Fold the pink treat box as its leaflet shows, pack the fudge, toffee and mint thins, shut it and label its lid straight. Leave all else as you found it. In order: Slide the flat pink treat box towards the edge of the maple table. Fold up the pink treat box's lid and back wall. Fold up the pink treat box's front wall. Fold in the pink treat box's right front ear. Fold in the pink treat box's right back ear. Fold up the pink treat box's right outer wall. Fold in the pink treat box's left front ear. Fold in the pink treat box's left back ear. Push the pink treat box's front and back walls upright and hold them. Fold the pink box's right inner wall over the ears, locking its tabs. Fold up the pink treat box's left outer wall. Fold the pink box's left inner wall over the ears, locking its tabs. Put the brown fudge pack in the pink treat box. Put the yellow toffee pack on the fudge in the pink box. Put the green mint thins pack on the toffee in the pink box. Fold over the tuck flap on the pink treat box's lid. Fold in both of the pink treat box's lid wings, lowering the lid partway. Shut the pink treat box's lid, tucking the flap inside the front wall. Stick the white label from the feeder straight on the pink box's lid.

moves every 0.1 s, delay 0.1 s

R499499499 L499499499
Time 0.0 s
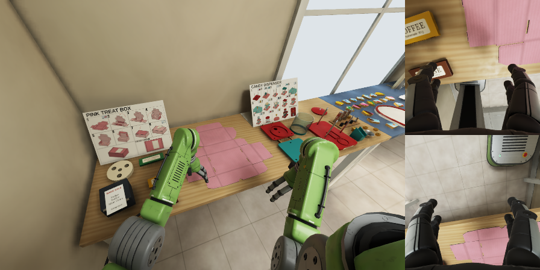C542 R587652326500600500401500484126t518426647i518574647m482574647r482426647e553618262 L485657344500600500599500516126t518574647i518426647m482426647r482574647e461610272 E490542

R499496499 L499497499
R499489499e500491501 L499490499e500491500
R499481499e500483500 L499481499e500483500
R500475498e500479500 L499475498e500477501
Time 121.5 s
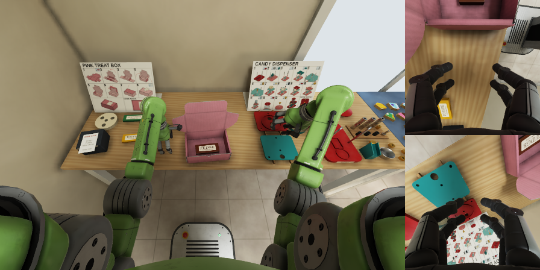C555 R586636352487593534411475537030t519477647i518523646m482523647r482477647e562611268 L452666349501600500507500400073t519544646i518455646m482455647r482545647e450610273 E500555

L449509518
L450509519501499501500
L451507521
L451505522
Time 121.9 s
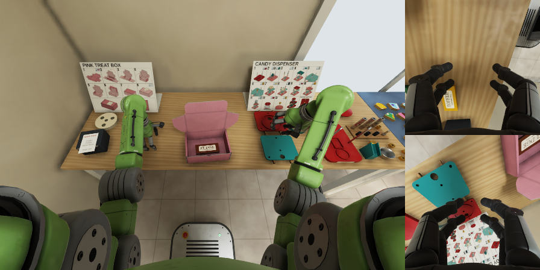C555 R586636352487593534411475537030t519477647i518523646m482523647r482477647e562611268 L428671358501600499508499400073t519544646i518455646m482455647r482545647e441610284 E500555

L451503523501499501500
L451501523
L451498523501499501500
L454495521501499501500
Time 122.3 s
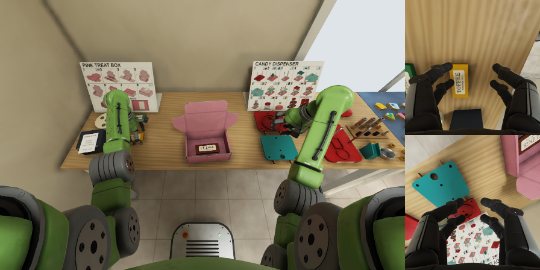C555 R586636352487593534411475537030t519477647i518523646m482523647r482477647e562611268 L410672367501600499509499400073t519544646i518455646m482455647r482545647e433608293 E500555

L472495513
L491497505
L501499500e501514499
hold
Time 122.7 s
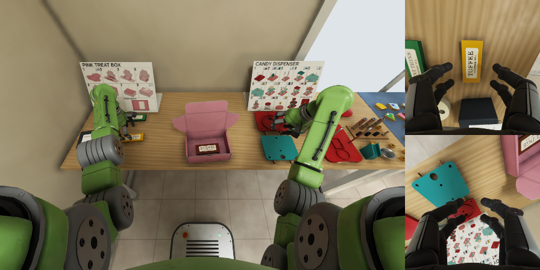C555 R586636352488593534410475537030t519477647i518523646m482523647r482477647e562611268 L398672372501600499510499400073t519544646i518455646m482455647r482545647e426602301 E500555

Le502514499
Le501514499
L501500499
L501500500
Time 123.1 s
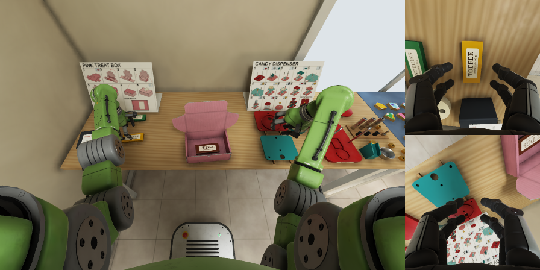C555 R586636352487593534411475537030t519477647i518523646m482523647r482477647e562611268 L398671373500600500510500400073t519544646i518455646m482455647r482545647e426603301 E500555

L501500499
Le501513499
hold
L501499499
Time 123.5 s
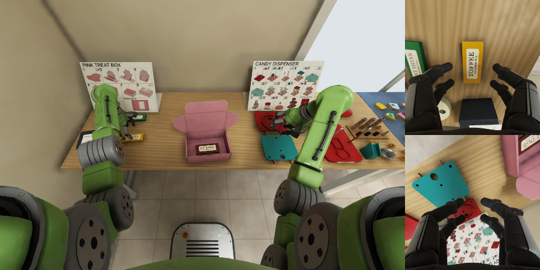C555 R586636352488593534411475537030t519477647i518523646m482523647r482477647e562611268 L398672373500600500510500400073t519544646i518455646m482455647r482545647e426604301 E500555

L501508499e500498502
L501525500
L501534500
L500533500
